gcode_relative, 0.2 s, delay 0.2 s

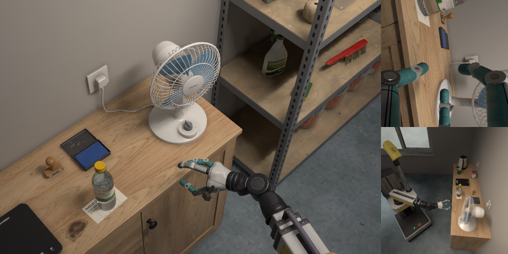R 548 433 98, 38 89 -26, 70 -10 70, 56, tips 0 -39 146, 30 17 146, -30 17 146. Camera -352 446 1464, 62 -1 -79, 2 -100 4

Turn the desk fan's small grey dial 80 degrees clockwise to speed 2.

G91 G1 X37.4 Y-20.0 Z-3.2 A-4.1 B-7.8 C4.8 S64.0
